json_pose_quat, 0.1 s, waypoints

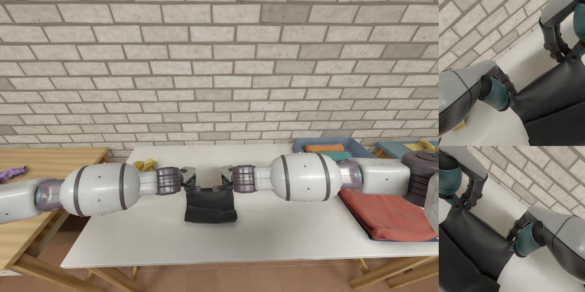R 641 -39 892, 8 2 -100, 98 17 8, 0, tips 22 52 151, 31 69 154, 6 67 153. L 643 137 882, 8 -1 -100, -99 9 -8, 0, tips 21 -51 151, 29 -70 154, 6 -67 153. Base. Head 0 38. Camera 175 0 1502, 79 0 -62, 0 -100 0
{"right": {"position": [0.641, -0.039, 0.892], "rotation": [0.026, 0.641, 0.766, 0.033], "gripper": 0.000, "thumb": [0.022, 0.052, 0.151], "index": [0.031, 0.069, 0.154], "middle": [0.006, 0.067, 0.153]}, "left": {"position": [0.643, 0.137, 0.882], "rotation": [0.026, -0.674, 0.737, -0.031], "gripper": 0.000, "thumb": [0.021, -0.051, 0.151], "index": [0.029, -0.070, 0.154], "middle": [0.006, -0.067, 0.153]}, "base": [0.000, 0.000, 0.000], "head": [-0.001, 0.663]}

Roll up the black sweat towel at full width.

{"right": {"position": [0.612, -0.039, 0.909], "rotation": [0.027, 0.642, 0.766, 0.034], "thumb": [0.025, 0.076, 0.140], "index": [0.029, 0.052, 0.146], "middle": [0.006, 0.060, 0.149]}, "left": {"position": [0.617, 0.137, 0.898], "rotation": [0.053, -0.666, 0.742, -0.059], "thumb": [0.025, -0.075, 0.140], "index": [0.029, -0.049, 0.145], "middle": [0.006, -0.060, 0.150]}}
